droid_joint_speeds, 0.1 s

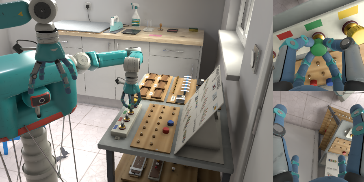R joints 142 42 -101 71 139 -99 -35, 438 -87 1157, 0 0 -100, 0 100 0, 126, tips 0 -73 123, 72 0 123, 0 72 123, -72 0 123. L joints 42 85 -25 130 -83 98 -163, 342 359 870, -1 -1 -100, -79 62 1, 25, tips 0 20 122, 19 0 122, 0 -19 122, -19 0 123. Torso joints 321. Base. Camera 1072 -431 1450, -60 68 -42, 75 67 2

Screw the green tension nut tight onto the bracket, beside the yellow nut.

[0.00, 0.00, 0.00, 0.00, 0.00, 0.00, 0.00, 0.00, 0.000, 0.000, 0.000, 0.000, 0.000, 0.000, 0.000, 0.000, 0.000, 0.000, 0.000, 0.000, 0.01, 0.05, -0.03, 0.01, 0.01, -0.08, 1.82, 0.79, 0.000, 0.017, 0.005, 0.021, 0.000, 0.005, 0.000, -0.021, 0.005, -0.027, 0.000, 0.005, 0.000, 0.000, 0.000, 0.00]
